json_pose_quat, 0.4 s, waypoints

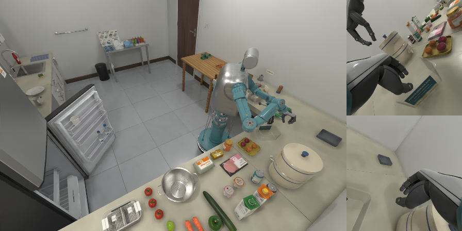R 480 -309 1038, 17 0 -99, 99 0 17, 20, tips 16 29 124, 21 65 126, 4 64 126. L 414 -166 877, 6 -28 -96, -20 94 -29, 26, tips 15 -26 124, 21 -67 125, 4 -67 125. Base. Camera -119 -1445 1950, -23 70 -68, 95 30 -1
{"right": {"position": [0.480, -0.309, 1.038], "rotation": [0.060, 0.704, 0.706, 0.059], "gripper": 0.020, "thumb": [0.016, 0.029, 0.124], "index": [0.021, 0.065, 0.126], "middle": [0.004, 0.064, 0.126]}, "left": {"position": [0.414, -0.166, 0.877], "rotation": [0.013, -0.105, 0.984, -0.146], "gripper": 0.026, "thumb": [0.015, -0.026, 0.124], "index": [0.021, -0.067, 0.125], "middle": [0.004, -0.067, 0.125]}, "base": [0.000, 0.000, 0.000]}

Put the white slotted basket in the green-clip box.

{"right": {"position": [0.480, -0.309, 1.037], "rotation": [0.061, 0.703, 0.706, 0.060], "middle": [0.004, 0.065, 0.125]}, "left": {"rotation": [0.014, -0.105, 0.983, -0.150], "thumb": [0.016, -0.026, 0.124], "index": [0.022, -0.067, 0.126], "middle": [0.004, -0.068, 0.125]}, "base": [-0.011, -0.031, -0.001]}
